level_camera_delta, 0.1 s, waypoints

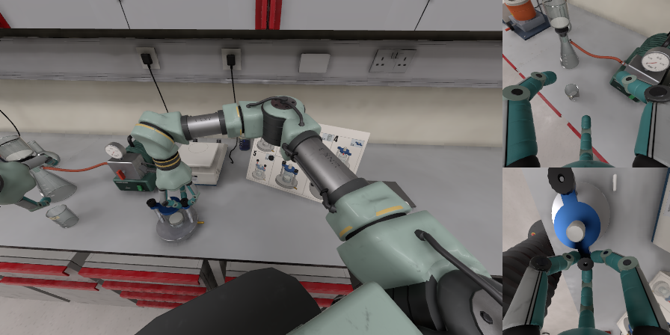R -207 417 332, 0 100 0, 67 0 74, 20, tips 0 -19 146, 16 7 145, -15 10 146. L -562 304 307, -50 57 65, 51 -41 76, 100, tips 0 58 147, 50 -29 147, -50 -29 147. Base. Head -24 40. Camera 552, 0 65 76, 100 0 0

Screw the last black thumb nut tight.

R500499499500606500486t500511495i486493492m513489492 L500500499500500500501t500500500i500500500m500500500 B500500501 E502500
